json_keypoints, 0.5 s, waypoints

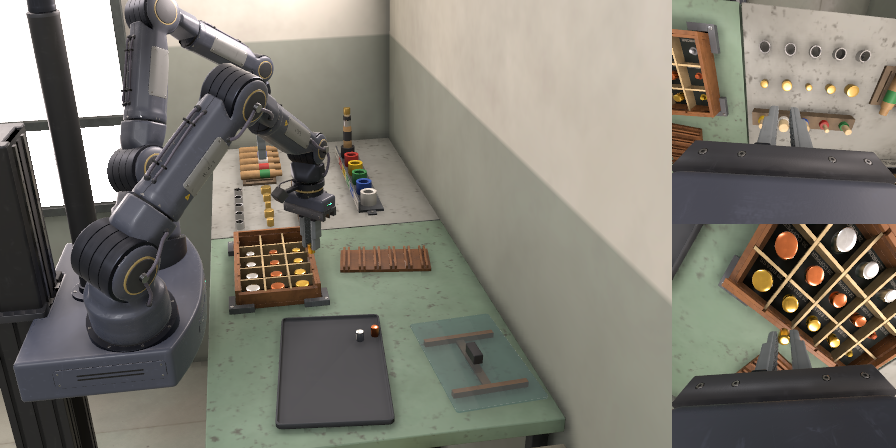R 411 164 94, 0 -1 -100, -71 71 0, 15. L 323 518 185, 0 0 -100, 0 100 0, 14. Base. Camera 291 -1314 840, 11 90 -43, 99 -13 -3
{"right": {"points": [411.0, 164.5, 214.1, 423.2, 151.4, 94.1, 398.4, 176.2, 94.0]}, "left": {"points": [323.5, 517.5, 305.3, 323.4, 534.8, 185.3, 323.5, 500.6, 185.3]}, "base": [0.0, 0.0, 0.000]}

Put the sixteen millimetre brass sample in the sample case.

{"right": {"points": [384.2, 299.5, 206.6, 391.2, 292.3, 86.6, 377.0, 306.4, 86.6]}, "left": {"points": [323.7, 517.4, 305.2, 323.5, 534.8, 185.3, 323.6, 500.6, 185.2]}, "base": [-0.1, 0.1, 0.000]}
